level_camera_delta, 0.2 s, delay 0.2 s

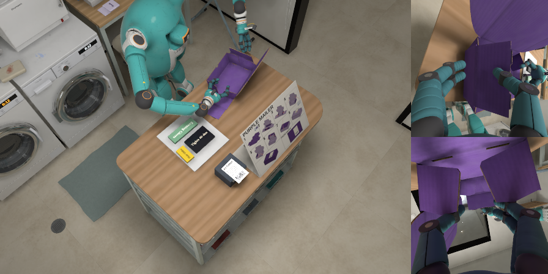R 35 1605 1221, 48 21 85, -85 -13 51, 51, tips 0 -36 146, 12 33 147, -12 32 147. L 174 1571 1441, 15 73 -67, -43 -56 -71, 49, tips 0 33 145, 12 -32 146, -12 -34 146. Base. Camera 2575, -3 87 48, 100 4 0

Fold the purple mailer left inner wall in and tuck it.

R503517498503500504512t500488500i500500500m500500500 L503501499500500500501t500501500i500500500m500500500 B500500500
